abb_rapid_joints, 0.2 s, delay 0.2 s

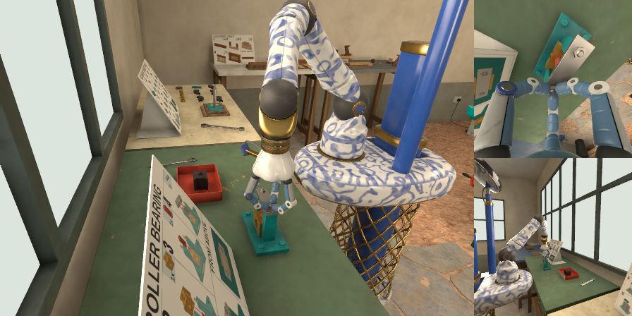R joints 0 39 55 100 -35 61 -112, 418 299 105, -2 1 -100, -100 2 2, 10, tips 0 -13 133, 11 7 133, -11 6 134. Torso joints 532. Base. Camera 624 802 508, -21 -86 -46, -97 22 2
MoveAbsJ [0.1,39.4,55.0,99.7,-35.3,60.6,-111.8], vmax, fine, tool0;
g_MoveTo 9.9;
Set_thumb [0.0,-13.2,133.0];
Set_index [11.2,6.7,132.8];
Set_middle [-10.7,6.4,133.9];
Set_torso [531.9];
Set_base [0.0,0.0,0.0];

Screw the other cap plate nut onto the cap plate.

MoveAbsJ [-7.1,34.4,43.7,99.8,-26.6,57.0,-70.7], vmax, fine, tool0;
g_MoveTo 0.0;
Set_thumb [0.0,-7.6,129.4];
Set_index [4.5,3.0,127.6];
Set_middle [-3.7,1.4,127.3];
Set_base [0.1,0.1,0.0];
